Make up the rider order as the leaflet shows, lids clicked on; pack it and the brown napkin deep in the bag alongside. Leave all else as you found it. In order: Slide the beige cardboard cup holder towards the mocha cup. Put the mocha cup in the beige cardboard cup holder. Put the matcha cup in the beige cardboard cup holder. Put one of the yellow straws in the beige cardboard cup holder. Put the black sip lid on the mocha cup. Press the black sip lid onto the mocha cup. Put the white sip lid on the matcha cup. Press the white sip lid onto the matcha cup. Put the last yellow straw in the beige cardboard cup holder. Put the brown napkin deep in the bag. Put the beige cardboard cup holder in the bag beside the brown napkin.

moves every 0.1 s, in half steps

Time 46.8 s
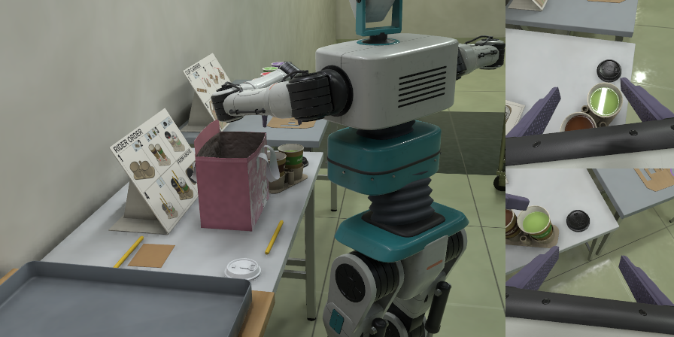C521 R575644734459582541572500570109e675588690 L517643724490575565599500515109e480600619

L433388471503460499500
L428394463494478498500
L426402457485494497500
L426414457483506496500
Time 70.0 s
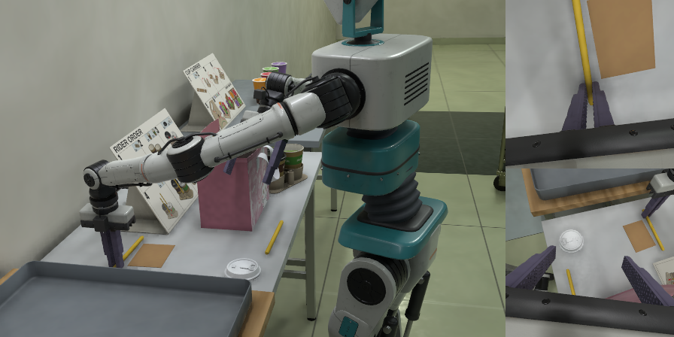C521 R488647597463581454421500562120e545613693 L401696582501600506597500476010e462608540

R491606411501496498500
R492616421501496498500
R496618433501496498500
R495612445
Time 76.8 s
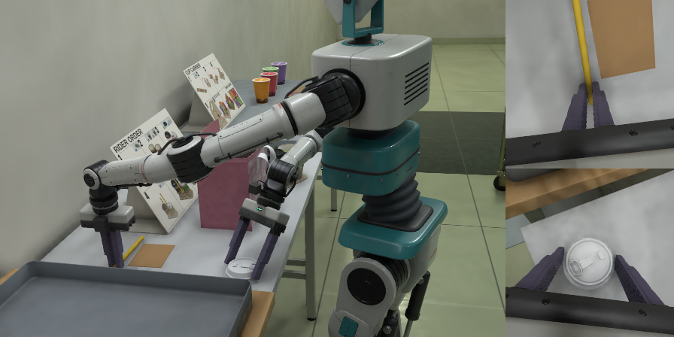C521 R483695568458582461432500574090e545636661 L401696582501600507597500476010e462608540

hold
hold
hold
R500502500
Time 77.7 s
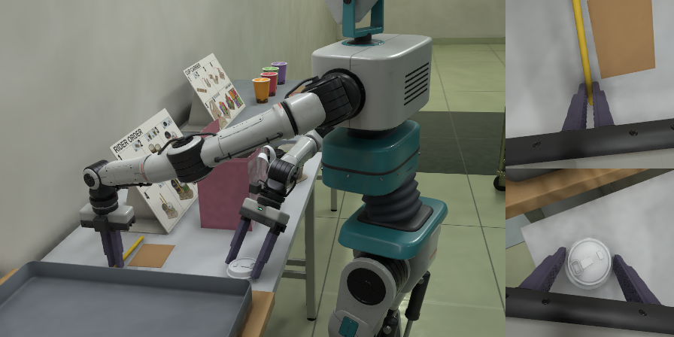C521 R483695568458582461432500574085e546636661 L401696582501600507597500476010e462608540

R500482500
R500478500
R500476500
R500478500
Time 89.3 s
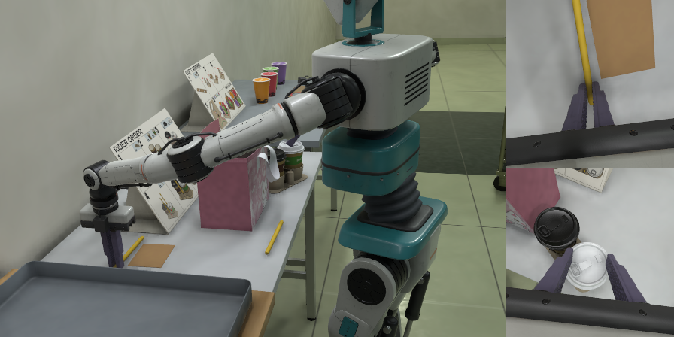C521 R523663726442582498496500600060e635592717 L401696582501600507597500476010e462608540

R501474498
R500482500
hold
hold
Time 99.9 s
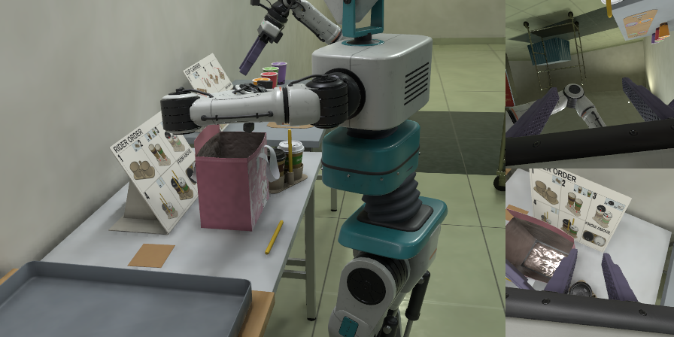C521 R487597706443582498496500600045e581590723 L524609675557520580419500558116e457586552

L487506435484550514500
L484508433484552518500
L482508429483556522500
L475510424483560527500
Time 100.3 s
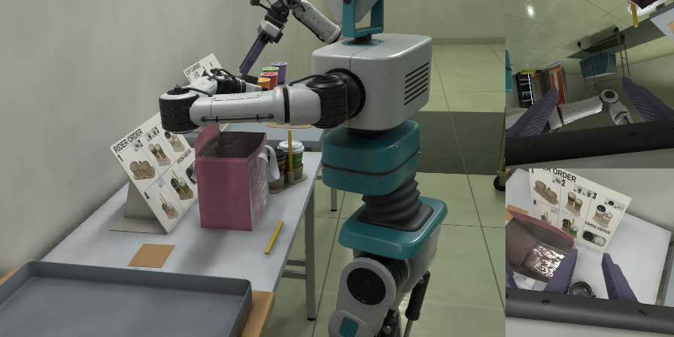C521 R487597706443582498496500600045e581590723 L520610659579537549447499585116e457584552

L467512422483564534500
R503502492 L461514420486568543500
R507506478499498502500 L454518420490572548500
R516514453499492502500 L445520424497572553500
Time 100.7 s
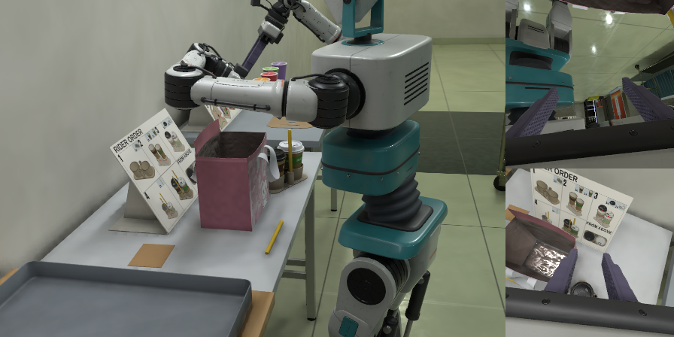C521 R488597704443582498496500600045e581590723 L512612642577564505495498600116e459573564

R527522422500484500500 L437522428505570555500
R535530394500476500500 L431524434511566557500
R539538377500466500500 L425526439516566556500
R540546371500456500500 L419530445526564552500
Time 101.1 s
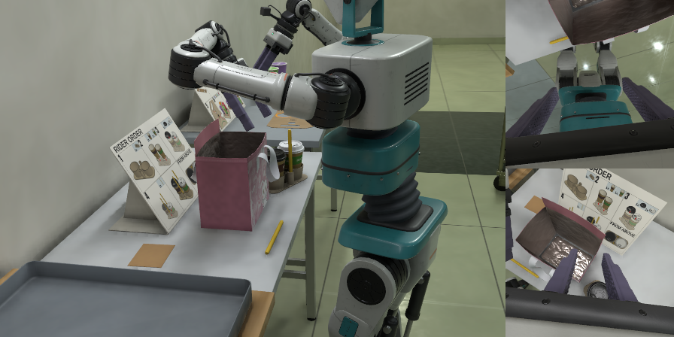C521 R495603683443581488478499598045e583595723 L497617628540589481545499589116e462563566

R540552369498450499500 L414536449532562549500
R539556370498444499500 L407542452536560544500
R538558375500440496500 L405550455540556538500
R537562381504440491500 L404560457540552531500
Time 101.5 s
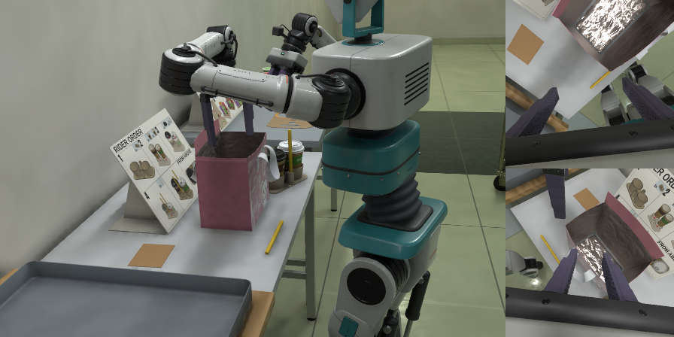C521 R503615655453582467442499581045e579603720 L478626618503600498580499560116e459564545

R533568386509440489500 L402570456539548525500
R533576393516444486500 L403578459536542518500
R531582401523450484500 L406586458530534512500e538556375
R523588410531458482500 L407594459525530509500
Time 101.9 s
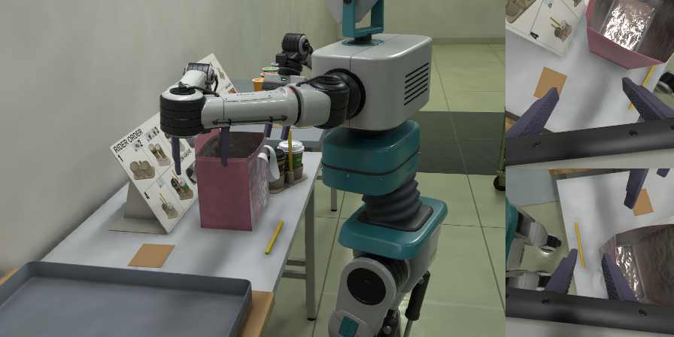C521 R510629634475589462416499554045e562608711 L459640610493597523594499534116e464578516

R517596418535464482500 L408600462522524507500
R508600424539472484500 L411604461518520505500
R501606429538480486500e412484400 L413608461516518505500
R489610436533486490500e428486401 L417608463512514503500
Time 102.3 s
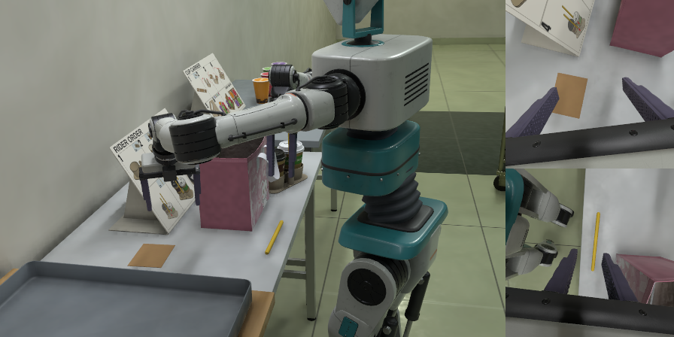C521 R512654614497599487404501529045e540607691 L437665600495591541599500514116e469587505

R478614443528492494500e448510400 L422604469511510502500
R470614447520498494500 L437588476509508501500
R464610453514502497500 L454564482506506502500
R465592463507502500500e496538433 L472538492
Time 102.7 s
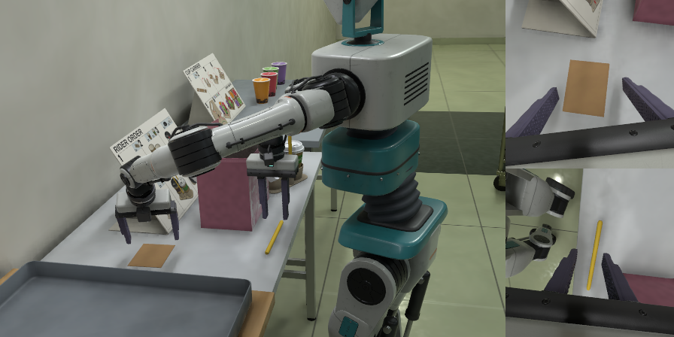C521 R506679602502600505403501526045e531611669 L424684594498588547600499506116e468594509

R470566476503502502500e505536456 L487516499
R482540488e505524477
R492518495499500502500
hold
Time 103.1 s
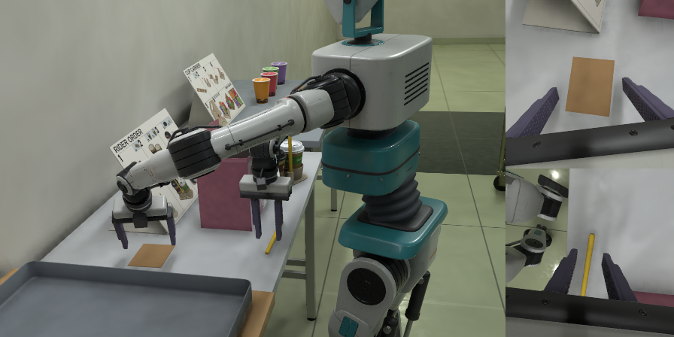C521 R502689599502600507403500526045e532616662 L422686594497588547600500507116e468595510

hold
hold
R502512508 L500514512500502500500
R505526515 L499528523
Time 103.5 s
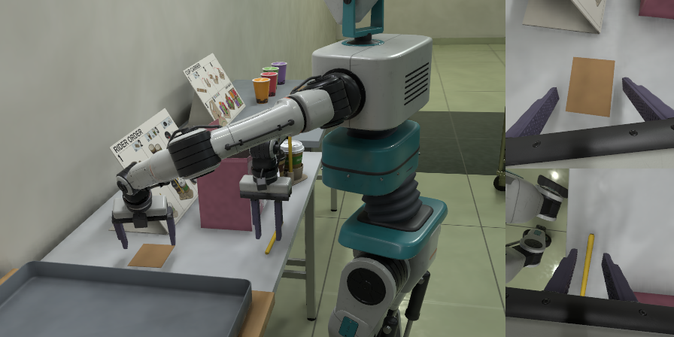C521 R502690599502600507403500526045e532616663 L422687595497588547600500506116e467596511

R506532516 L499536523
R504528512 L499534516
R503524509 L500530512
R502520508 L499524509
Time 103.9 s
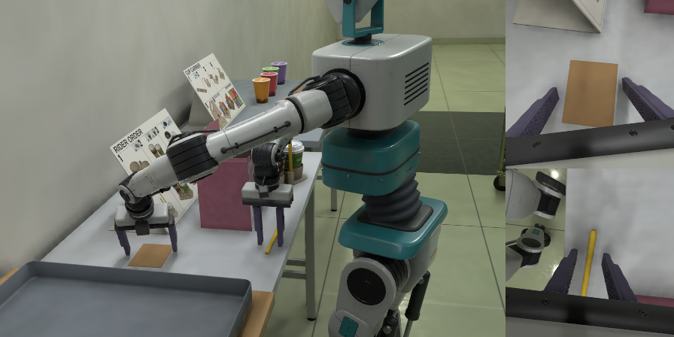C521 R503696602502600507404500526045e534619665 L422694599498588547600500506116e466600516

L500512504
hold
L502506501
hold
hold
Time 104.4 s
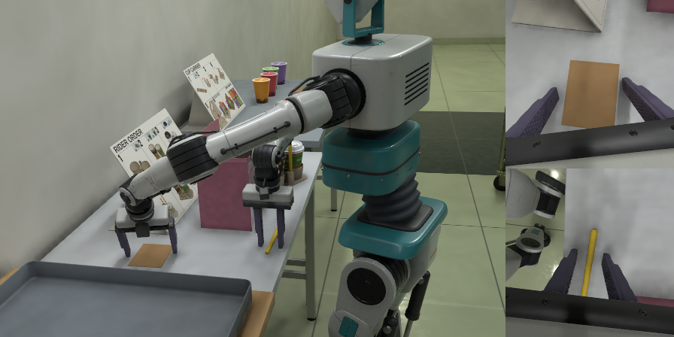C521 R503697603502600507404500526045e534619665 L422695599497588547600500506115e465600517

hold
R500500500500500500464 L502506501500500500460
L502506501500500500460
L502506501500500500460
R497498501 L502506501500500500460
L499506502500500500490
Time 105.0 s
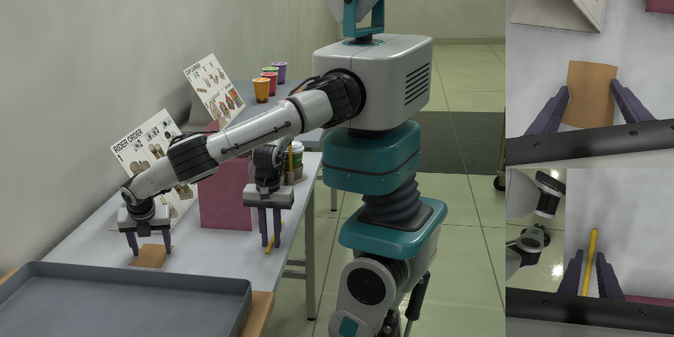C521 R504697603502600507404500526013e534619665 L422695599497588547600500506075e465600516

L497506501500500500490
L497506501500500500490
L499506502500500500490
R500502500500500500497 L502506501500502500490
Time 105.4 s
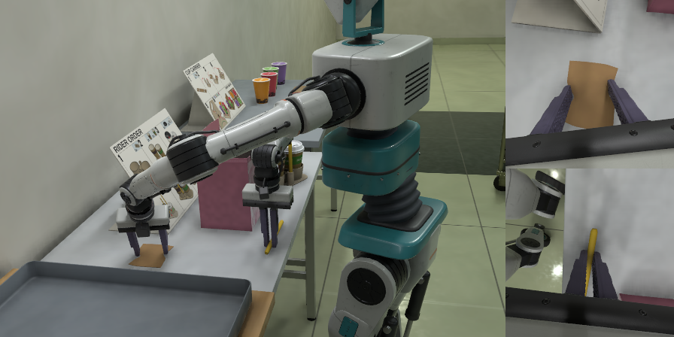C521 R503697603502600507404500526010e534619665 L422695599497588547600500506065e465600517

L502506501500502500490
R500500500 L500506500500500500490
L500506500500500500490
hold
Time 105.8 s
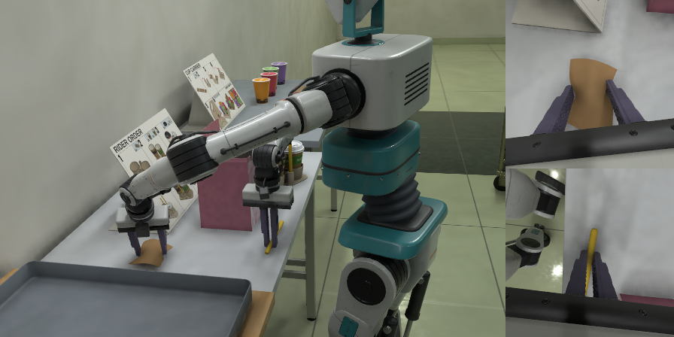C521 R503697603502600507404500526010e534619665 L422695600497588547600500506057e465600517

hold
L500506500500500500490
L500506500500500500490
L499506502500500500490
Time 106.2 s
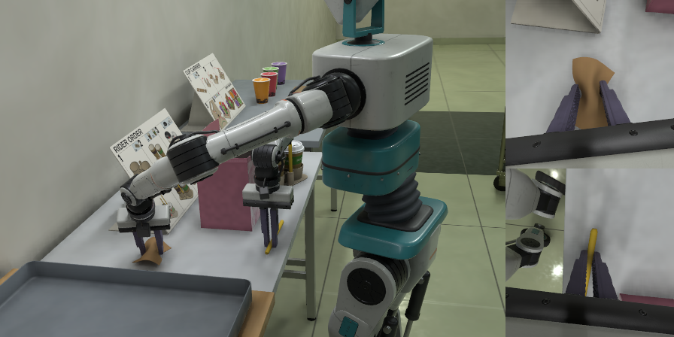C521 R503697603502600507404500526010e534619665 L422695600497588547600500506037e466600516

L499506502500500500490
L499506502500500500490
hold
L500506500500500500490
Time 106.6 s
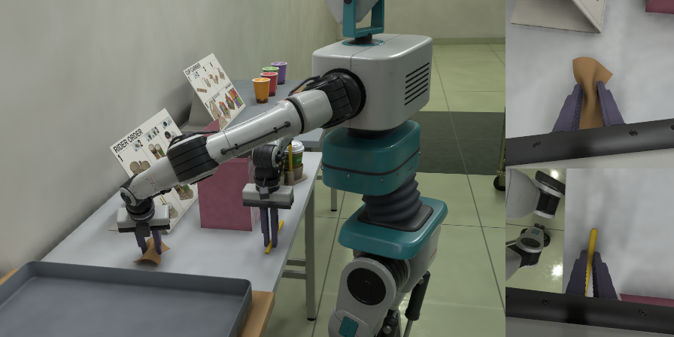C521 R503697603502600507404500526010e534619665 L422695600497588547600500506027e465600517

L500506500500500500490
L500506500500500500490
L500506500500500500491
L500506500500500500491
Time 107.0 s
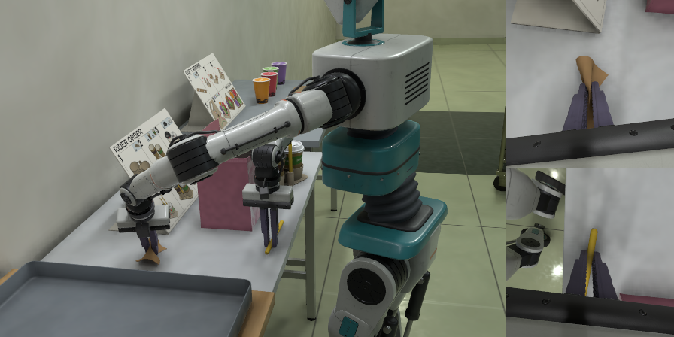C521 R503697603502600507404500526010e534619665 L422695600497588547600500506008e465600516

hold
L499506502500500500495
hold
hold
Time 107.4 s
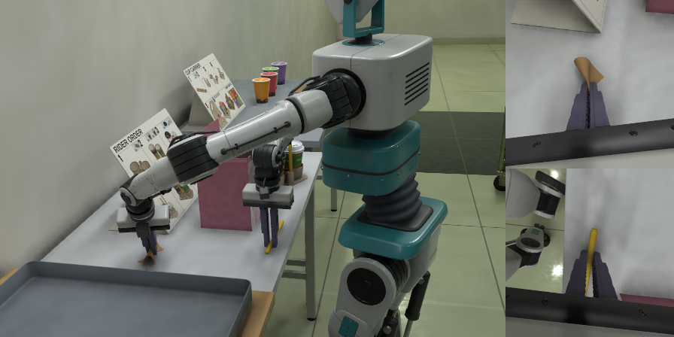C521 R503697603502600507404500526010e534619665 L422695600497588547600500506003e465600516

hold
R500478500
R500452500
R499428502497500501500
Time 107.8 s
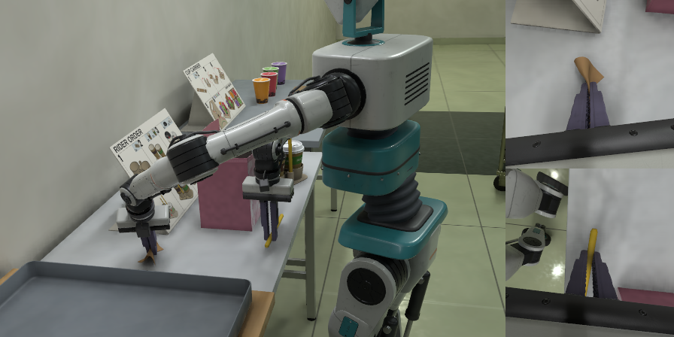C521 R504690603501600507403499526010e533617666 L422695600497588547600500506003e465600516

R500412504494502501500
R502394511490504501500
R505384518484504502500e503466550
R508384532481504504500e518472569
